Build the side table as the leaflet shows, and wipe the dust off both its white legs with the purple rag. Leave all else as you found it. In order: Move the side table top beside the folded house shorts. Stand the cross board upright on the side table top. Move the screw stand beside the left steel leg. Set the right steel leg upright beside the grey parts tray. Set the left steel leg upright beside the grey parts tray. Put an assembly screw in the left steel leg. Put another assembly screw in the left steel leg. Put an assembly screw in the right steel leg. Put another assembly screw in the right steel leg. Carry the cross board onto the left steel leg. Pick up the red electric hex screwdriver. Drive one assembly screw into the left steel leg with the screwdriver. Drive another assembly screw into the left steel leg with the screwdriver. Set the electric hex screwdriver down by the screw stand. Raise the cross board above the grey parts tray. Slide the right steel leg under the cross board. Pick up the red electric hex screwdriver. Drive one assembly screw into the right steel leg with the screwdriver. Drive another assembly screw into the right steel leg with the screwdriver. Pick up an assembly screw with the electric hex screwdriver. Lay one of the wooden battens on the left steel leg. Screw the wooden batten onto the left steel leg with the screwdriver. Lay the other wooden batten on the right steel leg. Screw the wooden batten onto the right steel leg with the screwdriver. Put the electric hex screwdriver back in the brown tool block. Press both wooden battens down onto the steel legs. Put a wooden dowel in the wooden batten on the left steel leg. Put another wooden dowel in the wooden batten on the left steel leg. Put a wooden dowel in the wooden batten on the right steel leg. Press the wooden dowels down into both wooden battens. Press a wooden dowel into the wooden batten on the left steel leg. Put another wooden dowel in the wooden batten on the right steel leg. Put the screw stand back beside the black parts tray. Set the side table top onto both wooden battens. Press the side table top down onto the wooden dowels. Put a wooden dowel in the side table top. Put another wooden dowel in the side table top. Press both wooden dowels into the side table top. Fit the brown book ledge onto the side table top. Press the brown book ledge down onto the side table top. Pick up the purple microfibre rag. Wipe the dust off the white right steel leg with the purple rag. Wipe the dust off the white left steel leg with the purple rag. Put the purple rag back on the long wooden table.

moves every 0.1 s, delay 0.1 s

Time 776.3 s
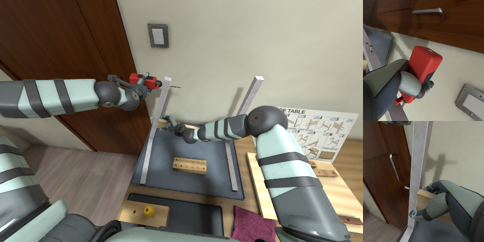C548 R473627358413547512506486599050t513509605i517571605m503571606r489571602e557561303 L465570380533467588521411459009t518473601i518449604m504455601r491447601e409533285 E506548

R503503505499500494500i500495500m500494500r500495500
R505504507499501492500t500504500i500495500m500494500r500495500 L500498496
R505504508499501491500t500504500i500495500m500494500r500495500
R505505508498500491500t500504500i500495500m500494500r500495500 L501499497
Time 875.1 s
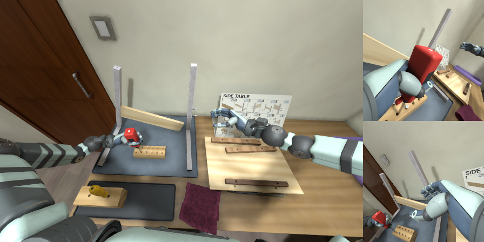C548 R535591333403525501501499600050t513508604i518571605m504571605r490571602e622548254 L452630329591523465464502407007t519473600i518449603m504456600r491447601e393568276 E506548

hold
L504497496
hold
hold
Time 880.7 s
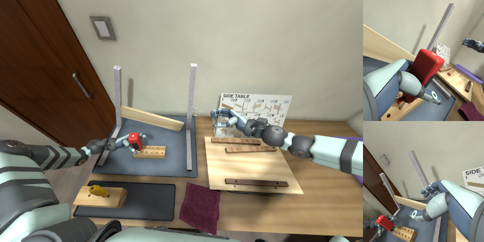C548 R535591333403525501501499600050t513508604i518571605m504571605r490571602e622548254 L452636329591523465464502407078t513506605i518415605m504415605r490415602e394573278 E506548

L502496496
L499496497
L494495499
L490493501
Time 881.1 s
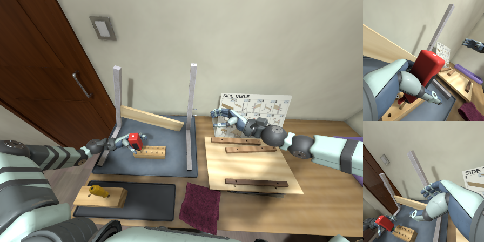C548 R535591333403524501501499600050t513508604i518571605m504571605r490571602e622548254 L451636329591523465464502407078t513506605i518415605m504415605r490415602e393573277 E506548

L487491502
L485490502
L482491502500501500500
L480493500499501501500
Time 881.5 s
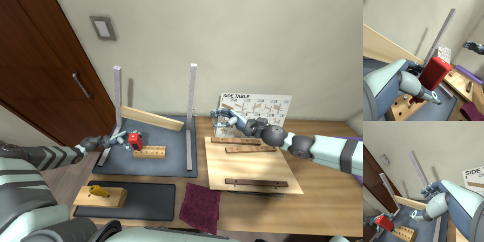C548 R535591333403525501501499600050t513508604i518571605m504571605r490571602e622548254 L443634332591523465464502407078t513506605i518415605m504415605r490415602e391576275 E506548

L479494499498501501500
L480497496497502502500
L486501492
L496503488
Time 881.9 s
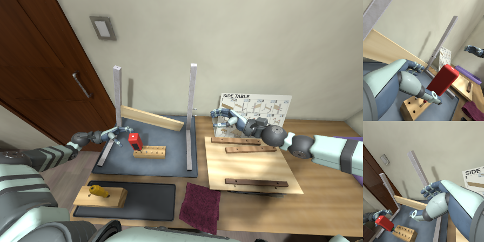C548 R535591333403525501501499600050t513508604i518571605m504571605r490571602e622548254 L431631337591522464463502407078t513506605i518415605m504415605r490415602e391583274 E506548

hold
L508508483
hold
hold
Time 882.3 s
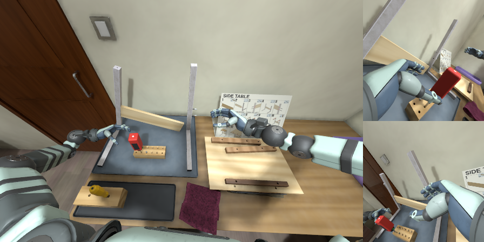C548 R535591333403524501501499600050t513508604i518571605m504571605r490571602e622548254 L429630338591522465463503407078t513506605i518415605m504415605r490415602e391585273 E506548

hold
hold
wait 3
L510507482
hold
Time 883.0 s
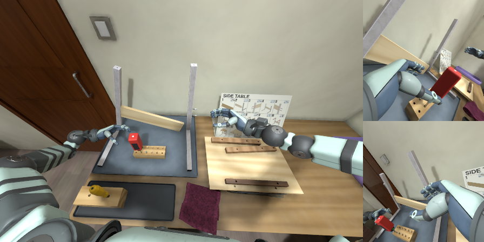C548 R535591333403524501501499600050t513508604i518571605m504571605r490571602e622548254 L429630337591522465463503407078t513506605i518415605m504415605r490415602e391585273 E506548

hold
hold
R504500502t500498500i500502500m500503500r500502500 L511506486496500505500t500497500i500503500m500504500r500503500
R503500508 L514503492497500508500t500494500i500507500m500507500r500507500
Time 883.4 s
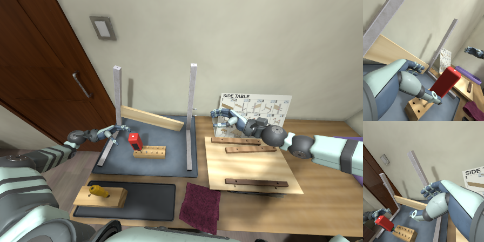C548 R535591333403525501501499600051t513508604i518571605m504571605r490572602e622547255 L430630338591523465464502407076t513505605i518416605m504416605r490416602e391583274 E506548

R502501517t500498500i500502500 L519496502500500511500t500491500i500509500m500510500r500509500
R502502525 L522493510502498513500t500490500i500510500m500511501r500510500
R501501530 L526492515503498514500t500490500i500510500m500511501r500511500
R501501538500501500500 L534488524506498517500t500490500i500509500m500505500r500505500
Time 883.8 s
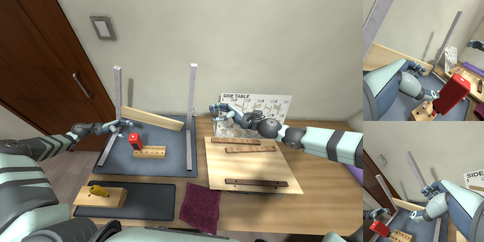C548 R535591342403525501501500600054t513506605i518573605m504573605r490573602e618547260 L435627345588536468465502406056t513495605i518427606m504427606r490426602e394573278 E506548

R500502547 L540487530507496521500t500497500i500504500m500505500r500505500
R498503551500500500500 L546490533507494523500t500498500i500503500r500504500
R495503550 L548496532507493523500t500498500i500502500m500501500
R492503546 L548500530507492523500t501484497i500510498m500504498
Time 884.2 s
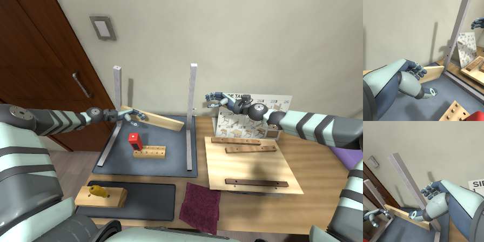C549 R533592366403525501501500600055t513506605i518573605m504573605r490573602e606552278 L453626362571568481473500404043t513489605i518434606m504434606r490433602e413548290 E506548

R490502539500500499500 L547503529507492523500t500499500i500501500m500501500
R492500524 L547505528507492523500t499502500i500498500
R495499510 L547508525506491523500
R499499501 L546516519504492522500
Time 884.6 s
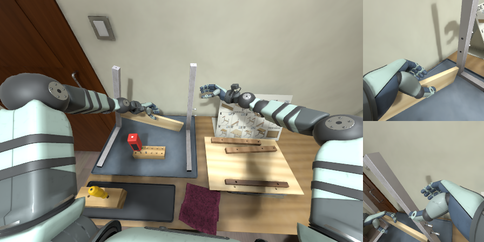C549 R528593379403525500500500600055t513506605i518573605m504573605r490573602e596558285 L471629374544590495484502401039t513486605i518435605m504434606r490434602e440537295 E506548

R501500497 L543525514502492520500t500501500i500499500
L538532510500492518500
R501501497 L533532507498493516500
L522523503498496511500
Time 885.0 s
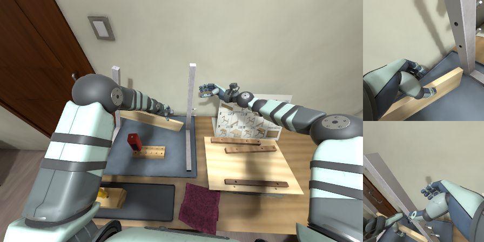C549 R527593379403525501501500600055t513506605i518573605m504573605r490573602e595558285 L484641380520598498493500400040t512487605i518435605m504434606r490434602e459541299 E506548

L512512499500498506500
L504504497
L501500496500499500500
L500499497
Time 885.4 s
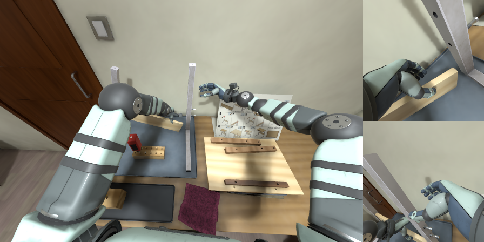C549 R527592379403525501501500600055t513506605i518573605m504573605r490573602e595557285 L488646380512599498496498400040t512487605i518434605m504434606r490434602e469547299 E506548

hold
hold
hold
hold
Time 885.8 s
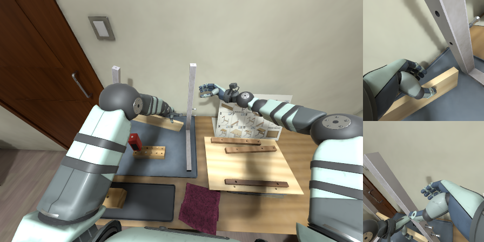C549 R528593379403525501501500600055t513506605i518573605m504573605r490573602e596557285 L489646381512599498497498400040t512487605i518434605m504434606r490434602e470547300 E506548

hold
hold
hold
L502501496
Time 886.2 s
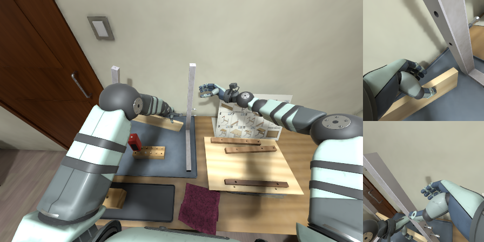C549 R527593379403525501501500600055t513506605i518573605m504573605r490573602e595557285 L488646380512599498497498400040t512487605i518434605m504434606r490434602e469547300 E506548

L503505496501501499500
L506511495
L506516495501501499500
L507518495
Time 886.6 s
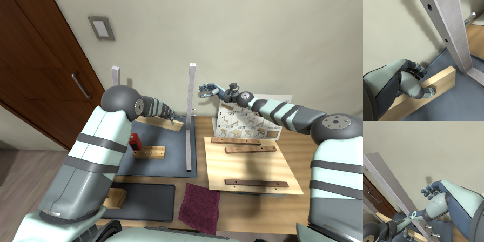C549 R527593379403525501501500600055t513506605i518573605m504573605r490573602e595557285 L490649380513599499495499400040t512487605i518434605m504434606r490434602e470549301 E506548

L505518497
L505518497
L504517497
L504515497
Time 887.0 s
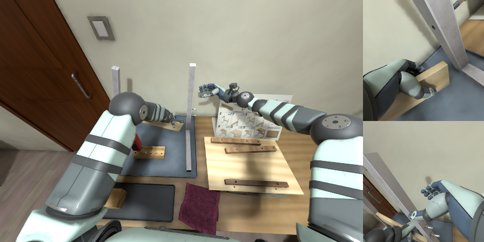C549 R527593379403525501501500600055t513506605i518573605m504573605r490573602e595557285 L491657379513599499495499400040t512487605i518434605m504434606r490434602e470555302 E506548

L503513497
L503509496
L502505497
hold
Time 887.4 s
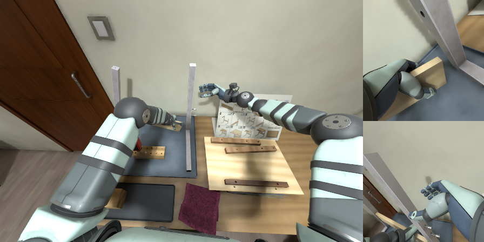C549 R527593379403525501501500600055t513506605i518573605m504573605r490573602e595557285 L492662380513599499495500400040t512487605i518434605m504434606r490434602e471560304 E506548

L502502496
hold
hold
hold
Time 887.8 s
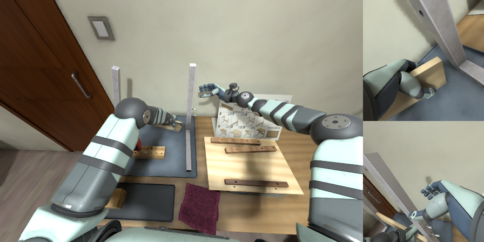C549 R527593379403525501501500600055t513506605i518573605m504573605r490573602e595557285 L492662380513599499495500400040t512487605i518434605m504434606r490434602e471560304 E506548

hold
Lt500496500i500503500m500504500r500504500
Lt500495500i500505500m500506500r500505500
Lt500495500m500506500r500505500
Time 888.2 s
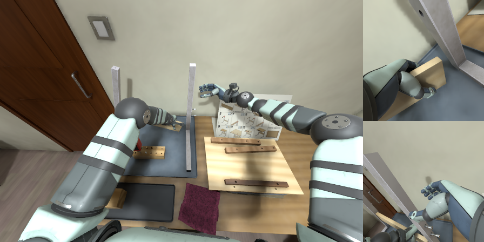C549 R527593379403525501501500600055t513506605i518573605m504573605r490573602e595557285 L492662380513599499495500400036t513485605i518436605m504437606r490436602e471560304 E506548

Lt500495500i500505500m500506500r500505500
Lt500496500i500505500m500506500r500505500
Lt500496500i500505500m500506500r500505500
Lt500495500i500505500m500506500r500505500
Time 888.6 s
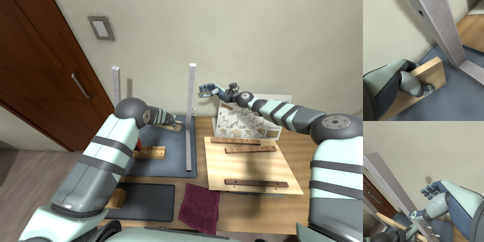C549 R527593379403525501501500600055t513506605i518573605m504573605r490573602e595557285 L492662380513599499495500400023t513480605i518443605m504445606r490443602e471560304 E506548

Lt500500499i500505500m500506500r500505500
Lt500501500i500505500m500506500r500505500
Li500505500m500506499r500505500
Li500505500m500506499r500505500
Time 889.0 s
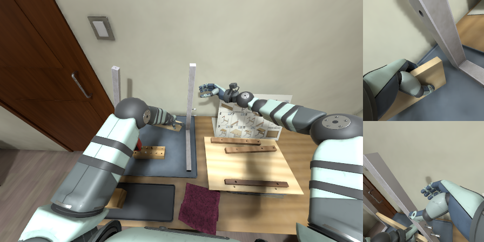C549 R527593379403525501501500600055t513506605i518573605m504573605r490573602e595557285 L492662380513599499495500400018t513480605i517448605m504452606r490449602e471560304 E506548

Li500505500m500506500r500505500
Li500505500m500500499r500506500
Li500506500r500506500
Lt501487498i500505498m500505498r500505499
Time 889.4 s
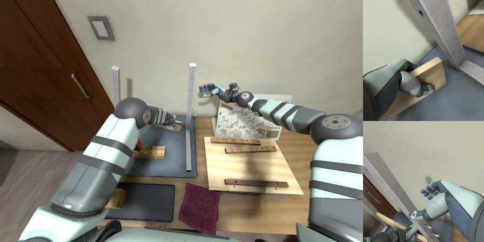C549 R527593379403525501501500600055t513506605i518573605m504573605r490573602e595557285 L492662380513599499495500400014t512481605i518454606m504454605r489455603e471560304 E506548

Lt503468488i499515492m500511496r501505498
Lt507454473i498523484m501516492r501508496
Lt508451467i498526482m501517490r502510495
Lt508451468i498527483m502518490
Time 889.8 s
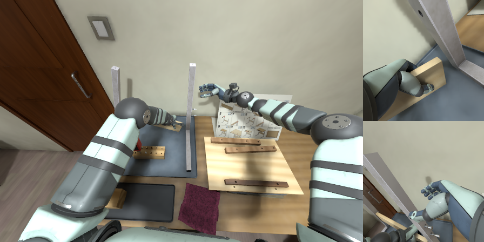C549 R527593379403525501501500600055t513506605i518573605m504573605r490573602e595557285 L492662379513599499494500400009t512478605i517456604m503456605r489455603e471560304 E506548

hold
Lr501509495
Lm501518489
hold
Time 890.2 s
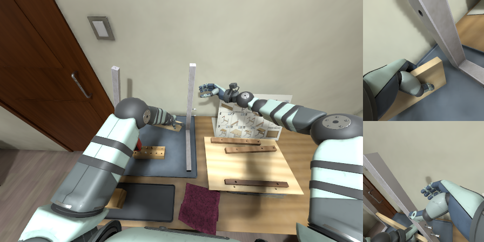C549 R527593379403525501501500600055t513506605i518573605m504573605r490573602e595557285 L492662380513599499494500400009t513478605i518456605m504456606r490456603e471560304 E506548

hold
hold
hold
L501500496500499498500
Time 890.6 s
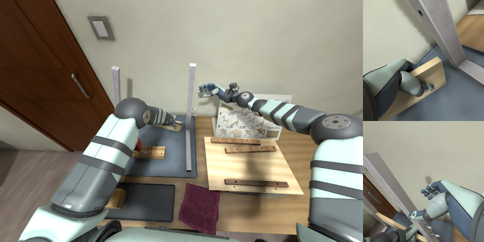C549 R527593379403525501501500600055t513506605i518573605m504573605r490573602e595557285 L492662380513599499494500400009t513478605i518456605m504456606r489456602e471560304 E506548

L501497496
L499490496500499496500
L498483498500499494500
L496478498500499493500
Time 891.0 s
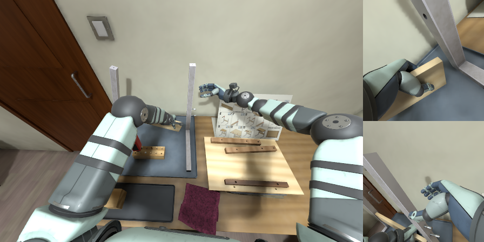C549 R527593379403525501501500600055t513506605i518573605m504573605r490573602e595557284 L491659379517599499494500400009t513478605i518456605m504456606r489456602e468557303 E506548

L496477497500499492500
L495477497500499492500i498526483m501519488
L495477498499500492500
L495478498499500493500
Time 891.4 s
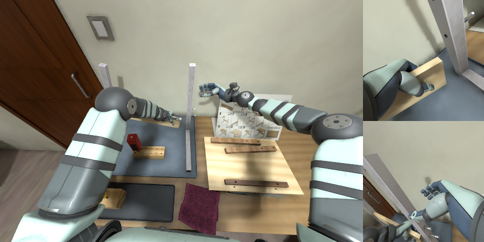C549 R527592379403525501501500600055t513506605i518573605m504573605r490573602e595557285 L489650379527596498494500400009t513478605i517456605m504456606r489456602e462550302 E506548

L494478498500499493500
L494479498500499492500
L493479498499499492500
L493479498499499493500
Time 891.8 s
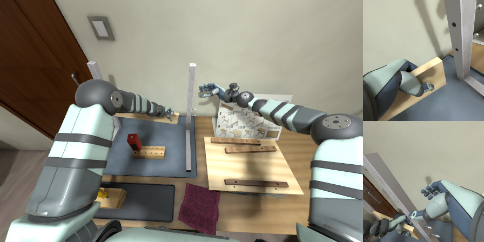C549 R527593379403525501501500600055t513506605i518573605m504573605r490573602e595557285 L486642379535594498494500400009t513478605i517456605m504456606r489456602e456546301 E506548

L492479498500499493500
L493481497500499493500
L493484498499500494500
L496488498499500495500
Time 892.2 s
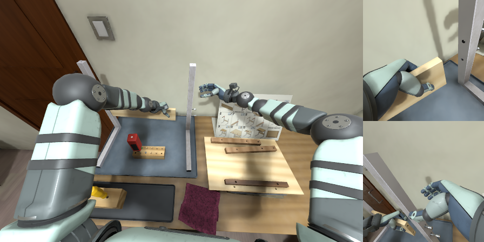C549 R527593379403525501501500600055t513506605i518573605m504573605r490573602e595557285 L483633380543590497494500400009t513478605i517456605m504456606r489456602e450541299 E506548

L498493498500499497500
hold
Li498525484m501520487
hold
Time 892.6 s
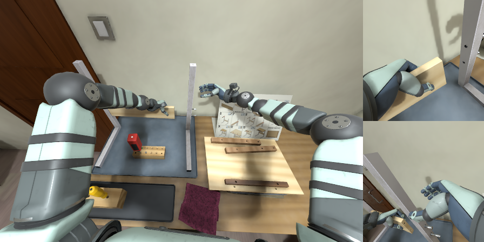C549 R528593379403525501501500600055t513506605i518573605m504573605r490573602e596557285 L481631380546589497494500400009t513478605i517456605m504456606r489456602e447540298 E506548

hold
hold
hold
hold
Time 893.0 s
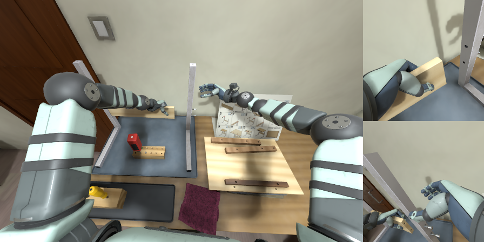C549 R528593379403525501501500600055t513506605i518573605m504573605r490573602e595557285 L481631380546589497494500400009t513478605i518456605m504456606r489456602e447540298 E506548

hold
hold
hold
hold
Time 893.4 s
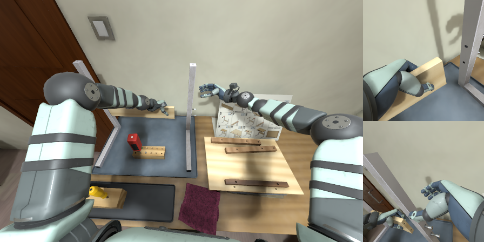C549 R528593379403525501501500600055t513506605i518573605m504573605r490573602e596557285 L481631380546589497494500400009t513478605i518456605m504456606r489456602e447540298 E506548

hold
hold
hold
hold
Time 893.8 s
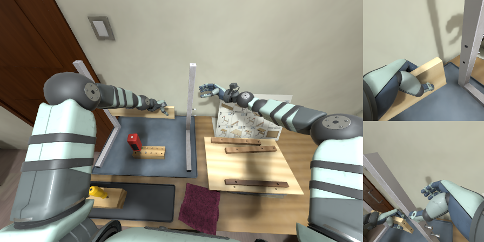C549 R528593379403525501501500600055t513506605i518573605m504573605r490573602e596557285 L481631380546589497494500400009t513478605i518456605m504456606r489456602e447540298 E506548

Li498525485m502520486
hold
R501500496
R499501496
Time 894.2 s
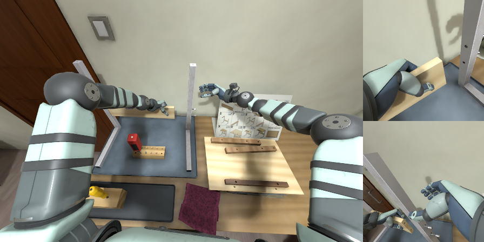C549 R528593379403525501501500600055t513506605i518573605m504573605r490573602e596557285 L482631380546589497494500400009t512478605i517456605m503456606r489456602e447540298 E506548

R496502496
R490505495501500499500
R487506495
R486506495
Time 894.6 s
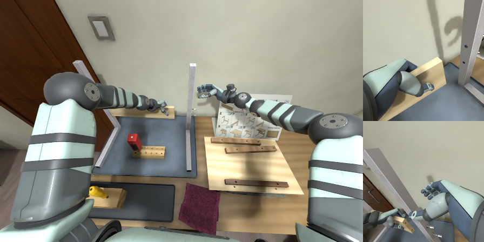C549 R524594379403526501501500600055t513506605i518573605m504573605r490573602e594557286 L482631380546589497494500400009t512478605i517456605m503456606r489456602e447540298 E506548

R486505496
R488504496
R490504496
R491503497 Lt507451468m502521485
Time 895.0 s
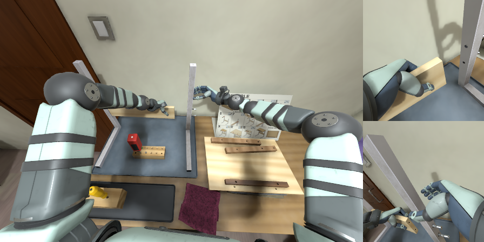C549 R518596378403526501501499600055t513506605i518573605m504573605r490573602e591558288 L482631380546589497494500400009t512478605i517456605m503456606r489456602e447540298 E506548

R492503497
R495502497
hold
R501500496
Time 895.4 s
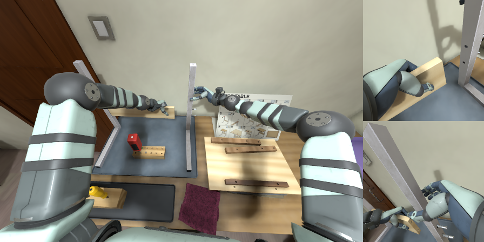C549 R515597379403526501501500600055t513506605i518573605m504573605r490573602e589558289 L482631380546589497494500400009t512478605i517456605m504456605r489456602e447540298 E506548

hold
hold
hold
hold
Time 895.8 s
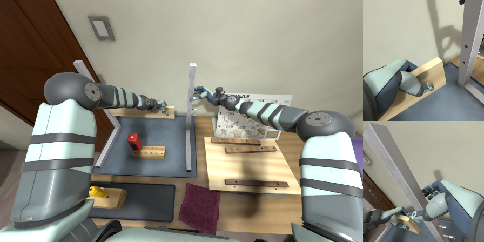C549 R515597379403526501501500600055t513506605i518573605m504573605r490573602e589558289 L482631380546589497494500400009t512478605i517456605m504456605r489456602e447540298 E506548

hold
R502501497
hold
hold
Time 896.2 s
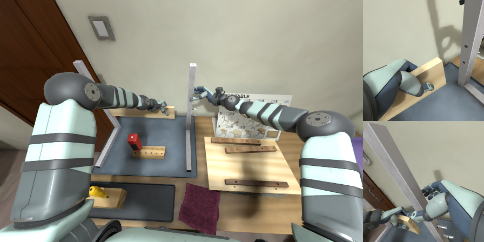C549 R515597379403526501501500600055t513506605i518573605m504573605r490573602e589558289 L482631380546589497494500400009t512478605i517456605m504456605r489456602e447540298 E506548

hold
hold
R501501496
Rt500503500i500497500m500498500r500498500
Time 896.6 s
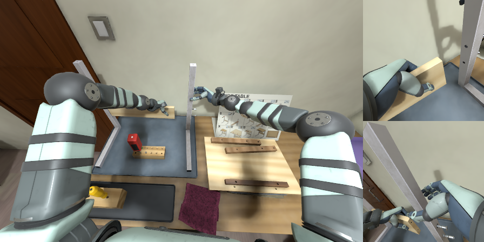C549 R515597379403526501501499600055t513506605i518573605m504573605r490573602e589558289 L482631380546589497494500400009t512478605i517456605m504456605r489456602e447540298 E506548

Rt500505500i500495500m500495500r500495500
Rt500505500i500495500
Rt500505500i500495500m500495500r500495500 Li498524485m502522484
Rt500504500i500495500m499495500r500495500
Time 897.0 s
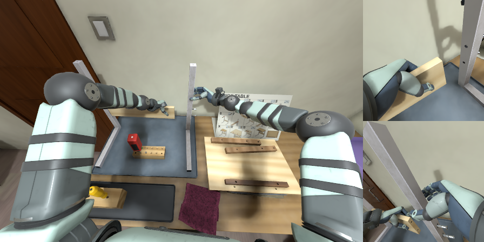C549 R515597379403526501501500600044t513511605i518567605m504568605r490568602e589558289 L482631380546589497494500400009t512478605i517456605m503456605r489456602e447540298 E506548

Rt500504500i500495500m499495500r500495500
Rt500504500i500495500m500495500r500495500
Rt500504500i500495500m500495500r500495500
Rt500504500i500495500m500495500r500495500
